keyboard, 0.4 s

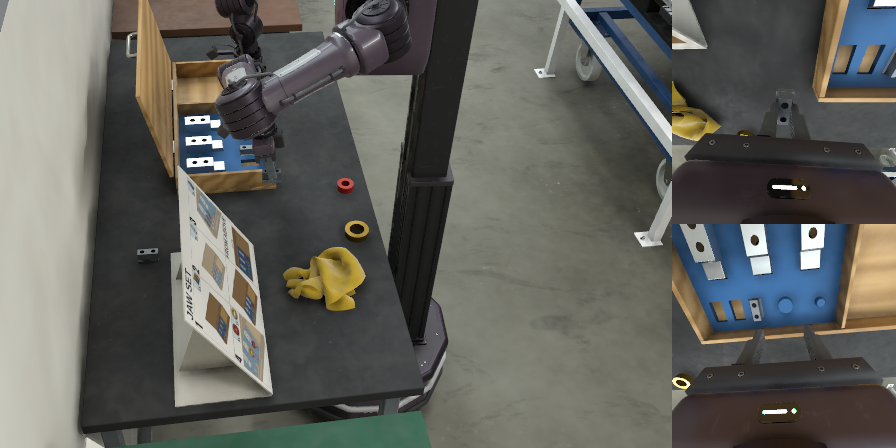R -172 1207 1697, 0 100 0, -15 0 99, 56. L -99 1236 1453, 17 99 0, -6 1 100, 16. Base. Camera 1348, 3 70 72, 100 -5 0

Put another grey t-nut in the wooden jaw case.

R> w1 L> a44 f3 w69 q4 x16
